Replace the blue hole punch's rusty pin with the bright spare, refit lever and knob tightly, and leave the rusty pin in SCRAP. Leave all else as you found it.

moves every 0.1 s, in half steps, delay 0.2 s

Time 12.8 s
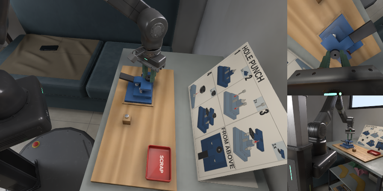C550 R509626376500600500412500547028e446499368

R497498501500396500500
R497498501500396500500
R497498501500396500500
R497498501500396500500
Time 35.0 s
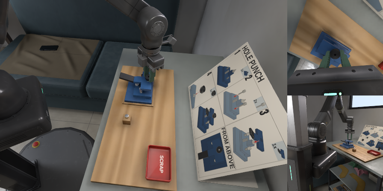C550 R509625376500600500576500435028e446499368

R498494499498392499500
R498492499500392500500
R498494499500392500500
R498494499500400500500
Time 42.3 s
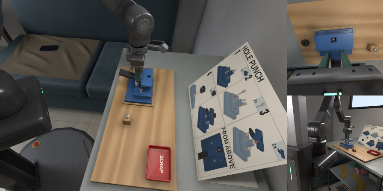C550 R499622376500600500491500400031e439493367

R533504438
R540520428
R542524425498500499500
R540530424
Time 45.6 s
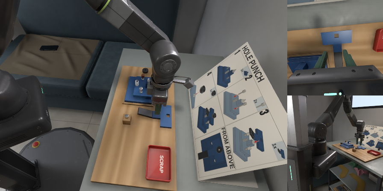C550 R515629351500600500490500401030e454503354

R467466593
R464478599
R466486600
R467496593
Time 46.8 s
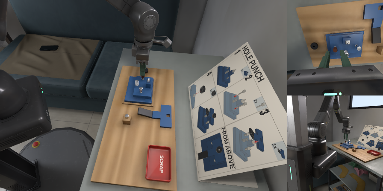C550 R503626387500600500490500401030e442498373

hold
R501500498
hold
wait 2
R496508500
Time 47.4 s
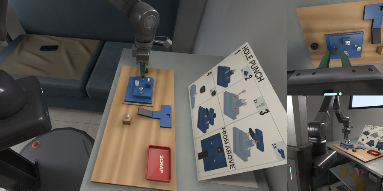C550 R503626386500600500490500401030e442498373

R496518500500498500500
R498524499
R498522499500500500500
R498516499
R498510499
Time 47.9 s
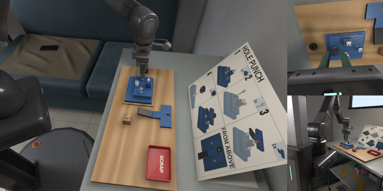C550 R503631386500600500490500400030e445501374

hold
hold
R498498499500500500470
R498500499
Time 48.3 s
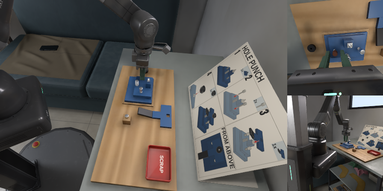C550 R503632386500600500490500400030e446502375

hold
hold
hold
hold
hold
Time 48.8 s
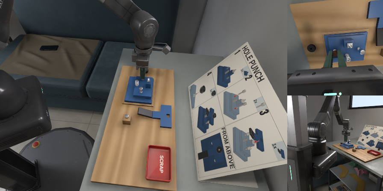C550 R503633386500600500490500400013e446502375

hold
R498486499
R498472499
R498462499
R499456497
R502446488498500495500
R503444472499500488500
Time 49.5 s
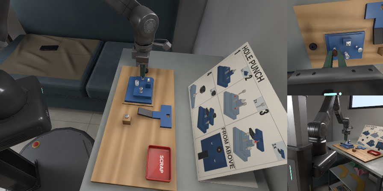C550 R503626386500600500490500400013e442498373

R506458445498500486500
R509480419498500486500
R510498404498500486500
R510508399498500487500
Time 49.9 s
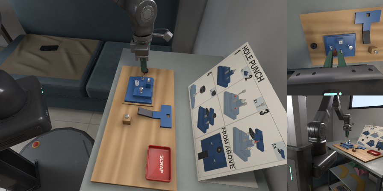C550 R505616375509600499490500400013e436491365

R510512399498500487500
R509512401498500486500
R509510401497500485500
R510510399497500485500
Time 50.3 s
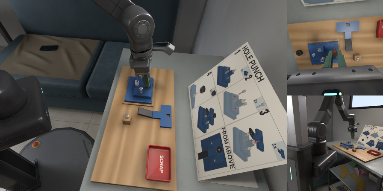C550 R507619355518598499490500400013e437490355

R510512399498500486500
R510512399498502486500
R509510401496502486500
R509510401496500486500
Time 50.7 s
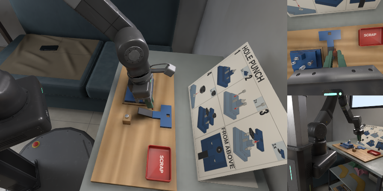C550 R510621333529596498491501400013e441491344

R509510401498500486500
R509512401498500486500
R509518410498500487500
R509526423496500486500
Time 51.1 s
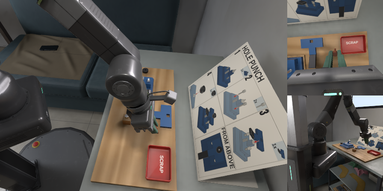C550 R513624311539592497490501400013e444493332

R504530450497502485500
R501526480498502486500
R499514497
hold
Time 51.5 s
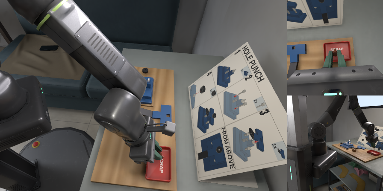C550 R515630296548587495490500401013e448498324

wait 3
R497498501
hold
hold
R496508503
R495518504500498500500
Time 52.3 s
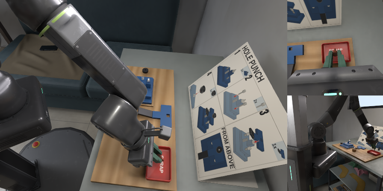C550 R515632296550587495490500401013e449498324

R495524504
R497524501
R497520501
R497512501501500498517
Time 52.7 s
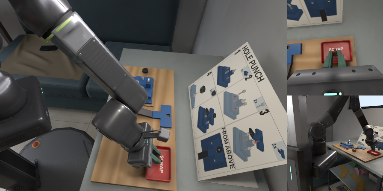C550 R515637297550587495491500400013e452501322

hold
R497500501
hold
hold
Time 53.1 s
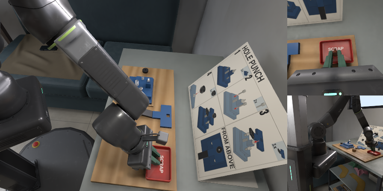C550 R514639297550586496491501400030e453503321

hold
hold
hold
R500490500
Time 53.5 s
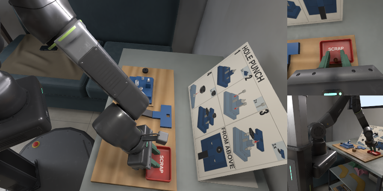C550 R515639297550586496491501400030e453503321

R496482503499500502500
R483474523501500512500
R471468543501500519500
R457474565501500523500
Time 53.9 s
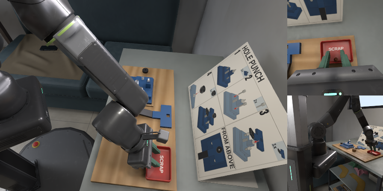C550 R513636299547588496491500400030e451500324

R445482584502502526500
R439486595503502529500
R437488598503500529500
R438490596504500527500
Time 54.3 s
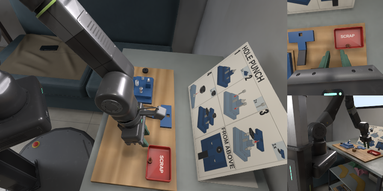C550 R502631316528596497490500400030e445494336

R441492591504500527500
R453502568504500527500
R469514542504500527500
R485514519504502518500
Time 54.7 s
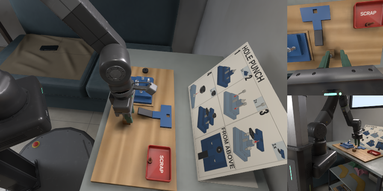C550 R490630334508600498491499400030e441491347

R495506506
hold
hold
R497510501500498500500
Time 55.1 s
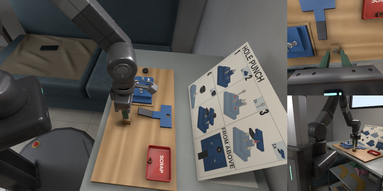C550 R488632337500600500490500401030e443493348

R496520500
R496524500
R498524499502500501500
R498518499
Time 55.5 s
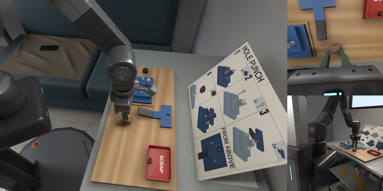C550 R487636336500600500491500400030e446495348

R497510501
hold
hold
R498498499498500499470
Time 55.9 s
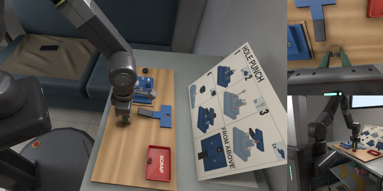C550 R487639337500600500491500400030e448497348

hold
R499500502500500500500
hold
hold
